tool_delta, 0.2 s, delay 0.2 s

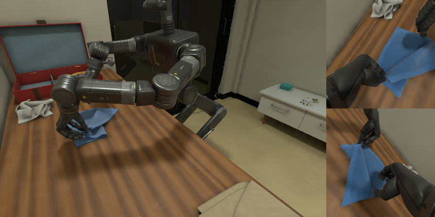R -333 387 753, 5 100 7, -65 9 -75, 36, tips 15 21 125, 21 73 126, 4 72 125, -13 73 121, -28 74 109. L -316 428 558, 36 90 24, 93 -35 -9, 2, tips 15 -34 126, 21 -50 125, 4 -52 125, -12 -47 121, -27 -49 109. Base. Camera 471, 0 51 86, 100 0 0

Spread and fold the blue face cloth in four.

R540460516492501517501t500500500i501500500m500500500r500500500l500500501 L500500500500500500498t501479493i499508497m500503499r500499500l500499500 B500500500
